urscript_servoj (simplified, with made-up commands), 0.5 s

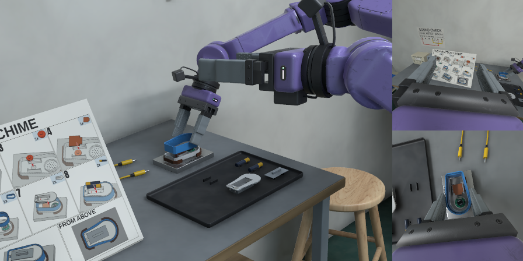R joints 101 50 57 74 118 51 -63, 647 -284 63, 32 44 -84, 81 -59 0, 54. L joints 133 111 77 137 77 40 -9, 472 324 426, 92 -39 -8, -40 -90 -17, 94. Torso joints 715. Base. Camera 375 1195 684, 15 -91 -37, -99 -15 -4
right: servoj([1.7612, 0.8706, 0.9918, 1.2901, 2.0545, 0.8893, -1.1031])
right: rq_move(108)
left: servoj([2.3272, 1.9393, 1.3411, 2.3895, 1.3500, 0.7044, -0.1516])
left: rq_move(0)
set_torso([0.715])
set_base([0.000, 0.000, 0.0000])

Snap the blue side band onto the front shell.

right: servoj([1.7418, 0.8661, 0.9967, 1.2752, 2.0609, 0.8814, -1.1153])
right: rq_move(137)
set_base([0.000, 0.000, 0.0004])
